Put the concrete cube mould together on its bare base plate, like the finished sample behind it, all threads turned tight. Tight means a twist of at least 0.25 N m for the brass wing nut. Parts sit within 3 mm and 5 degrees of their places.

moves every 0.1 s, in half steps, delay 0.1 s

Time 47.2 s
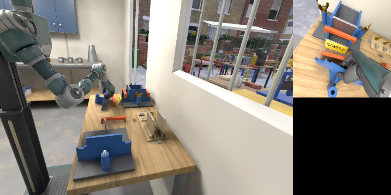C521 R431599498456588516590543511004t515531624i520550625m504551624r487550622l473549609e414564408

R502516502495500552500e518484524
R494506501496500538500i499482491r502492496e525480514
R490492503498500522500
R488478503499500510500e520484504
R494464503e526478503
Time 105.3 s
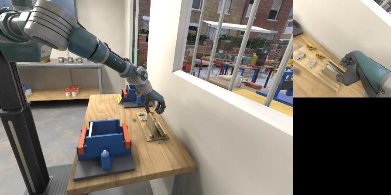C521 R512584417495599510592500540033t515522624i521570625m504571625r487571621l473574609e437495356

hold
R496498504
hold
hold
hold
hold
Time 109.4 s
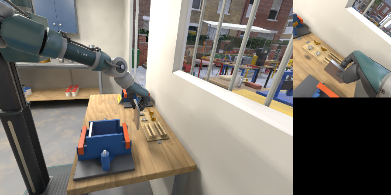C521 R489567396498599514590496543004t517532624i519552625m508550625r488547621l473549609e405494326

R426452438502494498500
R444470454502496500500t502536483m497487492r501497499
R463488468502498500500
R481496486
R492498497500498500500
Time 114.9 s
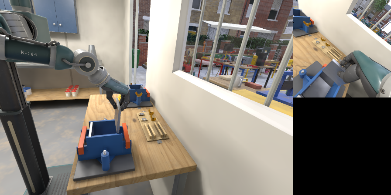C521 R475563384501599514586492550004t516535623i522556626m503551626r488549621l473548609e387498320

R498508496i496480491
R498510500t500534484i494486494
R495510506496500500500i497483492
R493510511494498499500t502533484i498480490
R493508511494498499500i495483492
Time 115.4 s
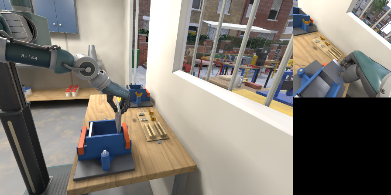C521 R475566383501599513586492550004t516533624i526553625m502551625r488549621l473548609e389497320

Rt502535483i494489495
Ri497485493
Rt504533484i500479489m503488493r500497499
R491500505
R492486503502500502500i499479490
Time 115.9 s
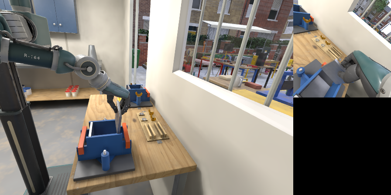C521 R475566383502599511586493550004t514534624i521554625m502551626r488549621l473548609e389497320

R494472499506500503500t504534484i497483492r501496498
R498462500
R498462500
R496472502i493490496
R496482502
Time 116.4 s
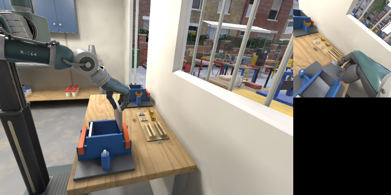C521 R475561383500599514586493550004t516531624i528551624m502550625r488549621l473548609e387498319

R498488504t502536483i493488495
Rt501534484i495481491r500498499
Ri496478489m503488493
hold
hold
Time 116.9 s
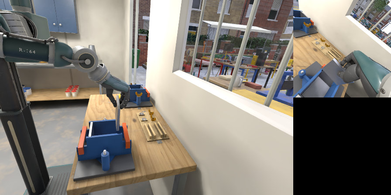C521 R475560383500599514586493550003t517534624i522555626m503550625r488548621l474548609e387498319

hold
hold
hold
R494492501495500493500
R494490501491500487500
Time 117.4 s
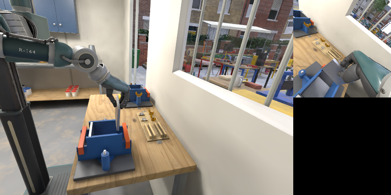C521 R475560383501599514586492550003t517534624i521554626m505550625r488548621l474548609e386498319

R494490501493500489500
hold
hold
Rt500533484m501487492r500499500
hold
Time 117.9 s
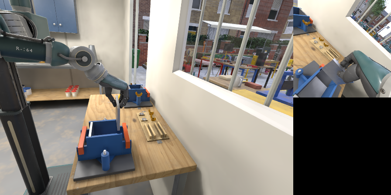C521 R475559383506599510586489551003t517534624i521554626m505550625r488548621l474548609e385498319

hold
hold
hold
hold
R496502504
R493508505
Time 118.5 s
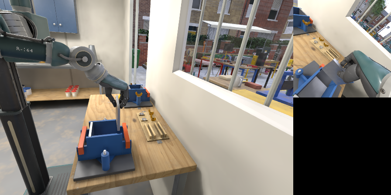C521 R475560383506599510586489551003t516534624i521554626m502550625r487548621l474548609e385498319

R493512505498500498500
R496508504t499533484
R498506500
R498504496
R498506498
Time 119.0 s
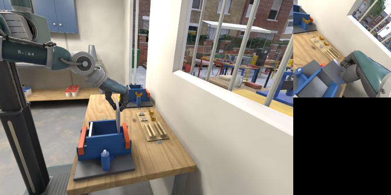C521 R475563383507599509585489551003t516534624i521554626m502550625r487548621l474548609e386498319

R496508502
R495510506496500500500
R495510510494500499500
R495504510
R495498506i498478489m504486491
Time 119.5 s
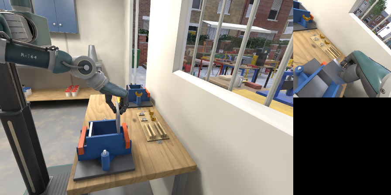C521 R474567384507599507585490551003t516534624i521554626m502550625r487548621l474548609e387498320

R496494502498500498500
hold
hold
R495506508496500500500
R495524512490500499500
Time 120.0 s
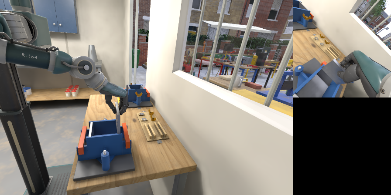C521 R474568384509599506585490551003t516534624i522554626m503550625r487548621l474548609e388498320

R493546513490498499500
R495558510494498497500
R496564504
R496564504
R496554504
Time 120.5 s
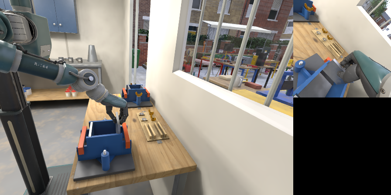C521 R474583385509600502585491552003t516534624i522554626m503550625r487548621l474548609e395498322

R496540504498500500500t498533484m502486492
R496526502
R496516504
hold
Ri497479489m500487492r500499500
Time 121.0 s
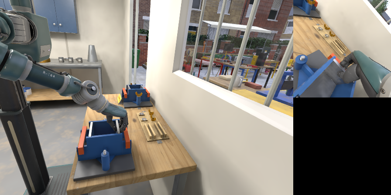C521 R474590385510600501585491552004t516533624i522554625m505550625r487548621l474548609e399499324

hold
hold
R496504502t498518494i498489496m499493497
Rt499500500i499500500m499500500r500500499
R496502502t500499500i500501500m499501500r500501500l500501500
R496496502t500499500i500502500m500502500r500502500l500502500
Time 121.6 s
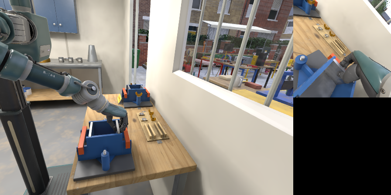C521 R474590385510600501585491552006t516532624i522555626m505551626r487548621l474548609e399499324

R496474502t500499500i500502500m500502500r500503500l500503500
R496450502t500498500i500502500m500502500r500504500l500504500
R496444502t499493499i500509499m500512499r500514501l499513501
R496454502t499489499i499513499m500518500r500518501l499518501
R498474502t499492500i499512500m499515500r501514500
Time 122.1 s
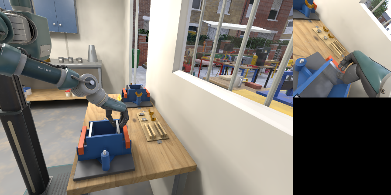C521 R474582385510600501585491552018t516527624i522561625m505559625r487557622l473557609e394498322

Rt500498500r500509500
R498498502t500501501r500505500l500507500
hold
hold
Rt499497501i499506501m500497498r500500499
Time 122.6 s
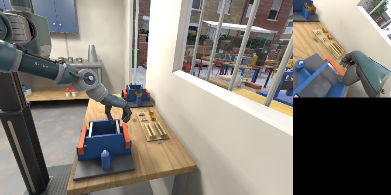C521 R474580385509600501585491552033t515522625i521570626m504570626r487571622l473572610e394498322

Rt500486502i498517502m500483486r501488493l501495498
Rt500475500i496527500m501476469r502473476l504476488
Rt500471498i495527497m502478456r503470456l506466469
Rt500478497i496519496r502483458l504475459
Rr501495473l501490464
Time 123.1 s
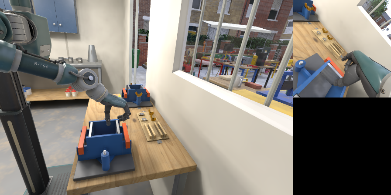C521 R474579385509600501585491552062t515495625i517600625m506544587r490540587l478542588e394498321

Ri499503499m500499494l500499481
Rm500501496r500500494l501500493
R499496506t500508501i500497501r500501495l501500497
R504480518500494496500t500513502i500492502
R514466538499486494500t500515500i500487502
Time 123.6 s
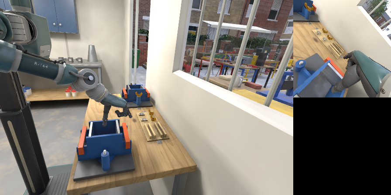C521 R474579385510600501585491552067t515492624i515604624m506544575r490540567l479539560e394498322

R526476565497476490500t500513494i500485497
R538500588495466487500t500512488i500489494
R544520601495460487500t501511484i500490487
R548526603495460491500t500505491i501490485e604494562
R548528605496460496500t500504493i500496492e609484577
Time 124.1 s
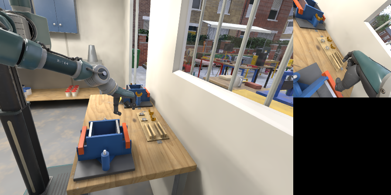C521 R483578404518598502567486573035t516513611i515583616m506544574r490540566l479539559e413497331

R548524601496460500500i500497494e602492586
R543524593496464504500t500505498i500498501m500500499e579514578
R538522584495466508500t500501499i500499498m500500499e565534575
R534524580495468512500t500503500i500497499e553548574
R536530584494468516500t500499500i500501499m500500501e556562590
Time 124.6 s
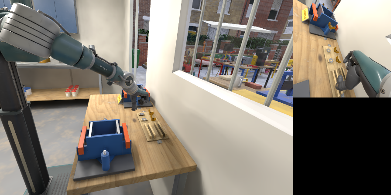C521 R496585428514599503541492591028t516517607i516577609m506544574r490540566l479539559e434501352

R534544580494468518500i500500499m500500501e550568601
R528558567496474516500
R519566548497482512500
R509570527497490506500
R503566512500494502500
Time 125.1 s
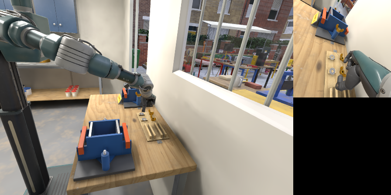C521 R503599444500600501520499598029t516517607i516577607m506544575r490540566l479539559e443518375

R500554502
R498538500
R498518502
hold
hold
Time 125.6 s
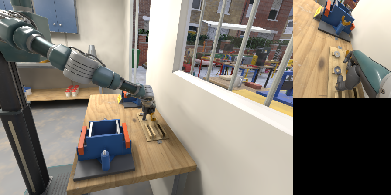C521 R504610445499600501519499598029t516517607i516577607m506544575r490540566l479539559e442525379

hold
hold
hold
R498496500
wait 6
R494514503t501506499i500495500
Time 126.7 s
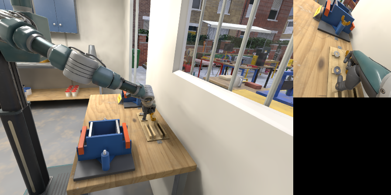C521 R504609445499600501519499598029t516517607i516577607m506544575r490540566l479539559e442524379

R490526503
R490532503i501495500e498516518
R494524501i501495500e498510516
R498512502498500498500i500495500e499508512
Ri500495500
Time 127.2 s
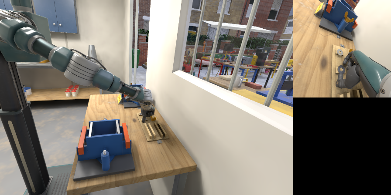C521 R503615445500600501519499598019t517523606i517569607m506544575r490540566l479539559e442527382

Rt500503500i500495500
Rt501504500i501495500
Ri501495500
Rt500501500i500498499m500500499
Rt500504498i501496497m500500497r500500498l500501498
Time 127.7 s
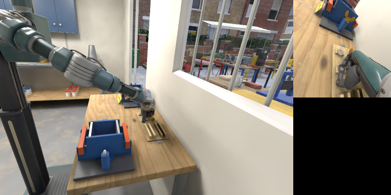C521 R503615445500600500519500598015t517525607i518565608m506544574r490540566l479539559e442527382

Rt500507497i501494496r500500497l501500497
Rm500500497l501500497
Rt501507498i501492498m500500497r500500497l501500497
Rm500500497r500500497
R496500504m500500497l500500498
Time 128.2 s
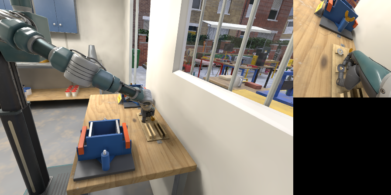C521 R503615445500600500519500598012t517527606i518564607m506544569r490540562l479539555e442527382

Rm500500497r500500497l500500498
hold
Ri501493497m500500497r500501497l500501498
hold
Rm500500497
R496496504m500501498r499501499l500501499
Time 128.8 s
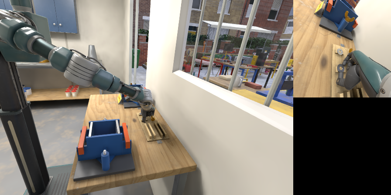C521 R503615445500600500519500598012t517527607i518564607m506544565r490540558l479540552e442527382

R496488504
R496476504
R496466504r500501499l500501499
R496474500
hold
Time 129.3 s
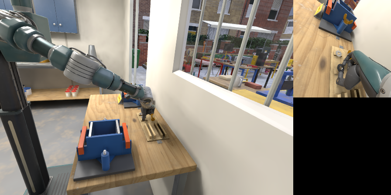C521 R503610445500600500518500598012t518528607i518564608m506545563r490542557l478542551e442524379

Rt499506497r500502499
hold
R496494500
R493472487500504500500
R487446467500510500500
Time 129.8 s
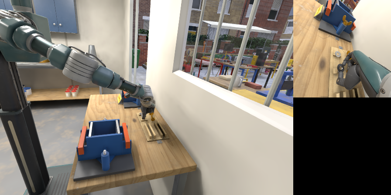C521 R503609445500600500519500598012t517528607i518564608m506545563r490543556l478542551e442522377

R474436433500520498500e481440408
R463442406500528498500e468432392
R456450391500532500500
R457456389500534500500
R457460387500534500500
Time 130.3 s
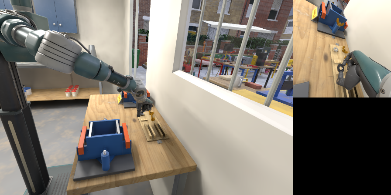C521 R495595424501600500539499592012t517528607i518564608m506545563r490543556l478542551e432506350

R455462387500534500500e428456413
R455462387500534500500
R455460387500534500500
R455460387500534500500
R455462387498534500500
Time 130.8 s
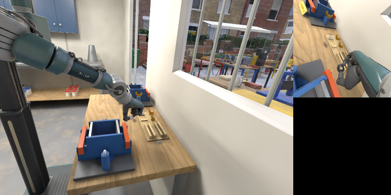C521 R485585394502600501565498576012t517528607i518564608m506545563r490543556l478542551e410498329

R455462387498534500500
R455462387500534500500
R455466389500534500500
R456474391498532500500
R463500406498528500500
